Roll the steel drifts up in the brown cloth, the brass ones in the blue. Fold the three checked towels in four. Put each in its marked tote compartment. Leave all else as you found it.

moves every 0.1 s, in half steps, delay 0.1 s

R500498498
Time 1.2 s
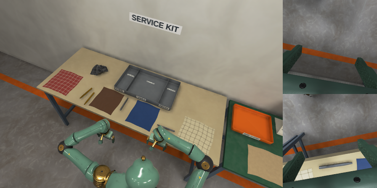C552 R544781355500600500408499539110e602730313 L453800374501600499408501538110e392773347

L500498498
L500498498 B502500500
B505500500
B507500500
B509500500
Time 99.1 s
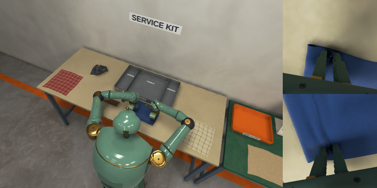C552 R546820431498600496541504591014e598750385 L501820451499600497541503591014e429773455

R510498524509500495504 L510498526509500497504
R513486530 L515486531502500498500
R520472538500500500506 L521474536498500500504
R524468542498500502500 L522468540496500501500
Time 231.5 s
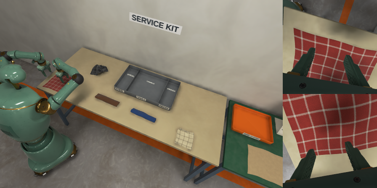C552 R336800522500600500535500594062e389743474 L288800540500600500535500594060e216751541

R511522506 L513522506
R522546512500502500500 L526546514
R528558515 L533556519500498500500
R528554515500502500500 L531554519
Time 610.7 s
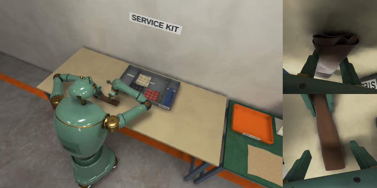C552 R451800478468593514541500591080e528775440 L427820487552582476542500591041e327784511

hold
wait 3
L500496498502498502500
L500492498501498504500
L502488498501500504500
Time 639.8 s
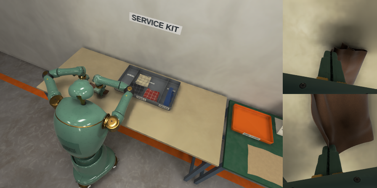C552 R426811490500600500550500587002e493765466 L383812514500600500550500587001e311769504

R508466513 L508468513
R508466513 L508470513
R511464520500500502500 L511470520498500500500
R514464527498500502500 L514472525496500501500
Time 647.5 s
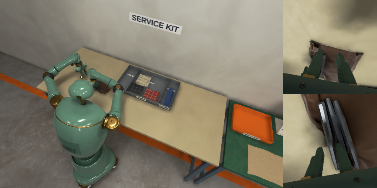C552 R409816511500600499560500580026e469768472 L380802540530594483550500587028e311772504

R498512500
R498512498
R500514498500500500494
R502514502
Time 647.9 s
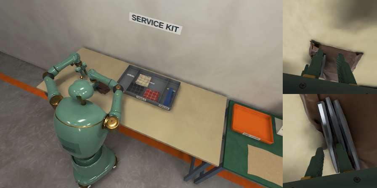C552 R409817511501600500560500580026e469769472 L380802539530594483550500587028e311772504

R503512505500500502495
hold
R502508502498500500485
R502502500
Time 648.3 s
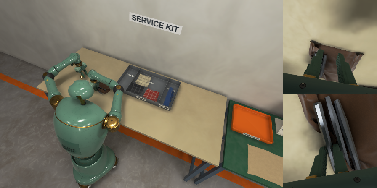C552 R409819511500600500560500580015e469770472 L380802540530594483550500587028e311773504

R502502500500500500500
hold
hold
hold
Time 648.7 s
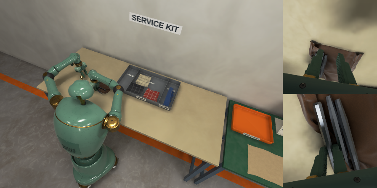C552 R409819511500600500560500580014e469770472 L380802540530594483550500587028e311772504

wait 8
R500492498
R500484498
R502476500500498500500
R502472502500496500500
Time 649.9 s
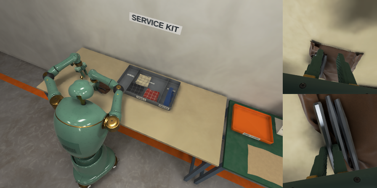C552 R409818511500600500560500580014e469769472 L380802540530594483550500587028e311772504

R504472503500496500500
R504474503500496500500
R502482502
hold
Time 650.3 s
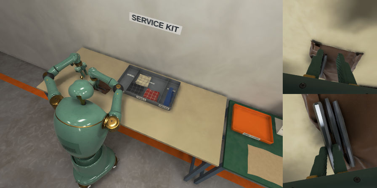C552 R410812512500600500558500582014e469766472 L380802540530594483550500587028e311772504

hold
hold
R513498520500496498500
R526500541498492498500
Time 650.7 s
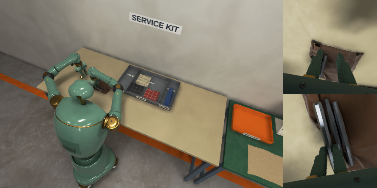C552 R410812513500600500557500582014e468766472 L380802540530594483550500587028e311772504

R529500549498492498500
R529500547499492496500
R519506531
R510512516500496498500
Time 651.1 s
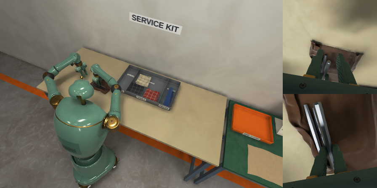C552 R417812523503600497552501585014e464768472 L380802540530594483550500587028e311772504

R507514509500498498500
R505512507500498498500
R503514505
R500514500
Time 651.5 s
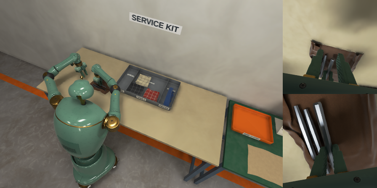C552 R418816525504600497551500586014e462770472 L380802540530594483550500587028e311772504

R500514500
R500514500500500500506
hold
R500502500500500500510
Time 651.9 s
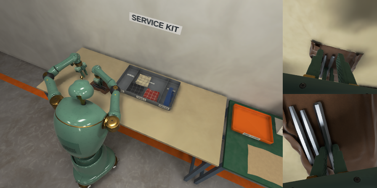C552 R418819526504600497551500586014e462772472 L380802540530594483550500587028e311772504

R502500500500500500507
R502498500
R502488500
R500478500502500502500
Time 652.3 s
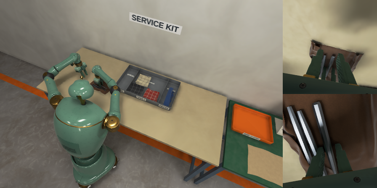C552 R418819526504600497551500586024e462773472 L380802540530594483550500587028e311772504

R498474500503500505500
R498476498503500505527
R494482489
R489488482502500502540
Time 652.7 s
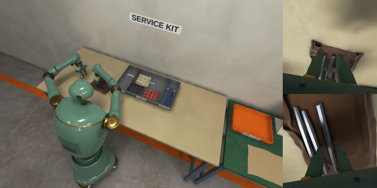C552 R418814526502600499551500586041e463770472 L380802540530594483550500587028e311772504

R485490479502500502526
R485490479e508486499
R490494486
R497496493
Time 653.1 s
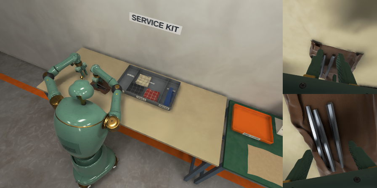C552 R415812522501600500551499586074e466768472 L380802540530594483550500587028e311773504

hold
hold
R497508495500500502507
R493516493500500502514
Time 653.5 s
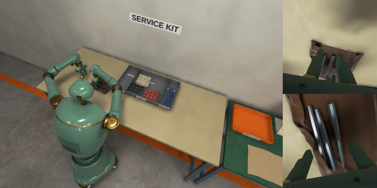C552 R415812521500600500551500586074e466768472 L380802540530594483550500587028e311773504

R491520491
R491520491500498498500
R495516495
R498514498
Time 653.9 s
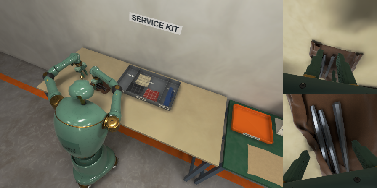C552 R413817520500600500550500587088e466771472 L380802540530594483550500587028e311773504

R500512498
R500510498500500500494
R499506496
R499502496500500500491
